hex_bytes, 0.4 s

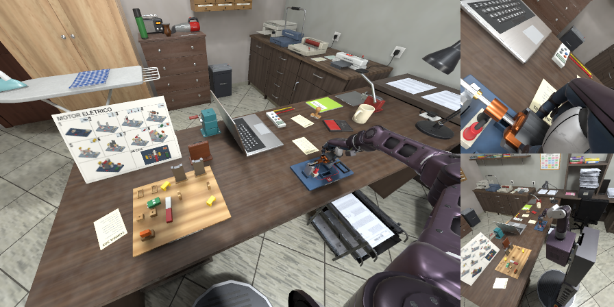R 414 508 473, 0 100 0, -36 0 93, 17, tips 13 21 103, 12 64 105, 5 38 53, -9 36 47, -18 35 42. Base. Head -13 46. Camera 613, 0 72 70, 100 0 0

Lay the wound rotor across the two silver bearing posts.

80980C816800800800F94800800800800800800800800800800800800800800800800800800800800
